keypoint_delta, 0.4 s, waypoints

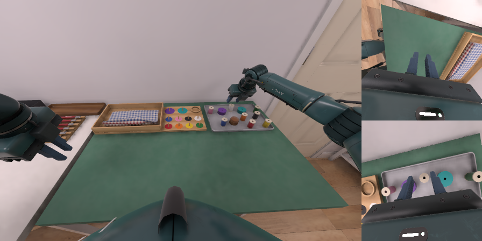R 290 359 574, -2 87 50, 100 -1 5, 42. L -324 285 190, -1 99 15, -4 -15 99, 18. Base. Camera 437, 0 66 75, 100 0 0

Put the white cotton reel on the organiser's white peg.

R504544502 L500500500 B500500500
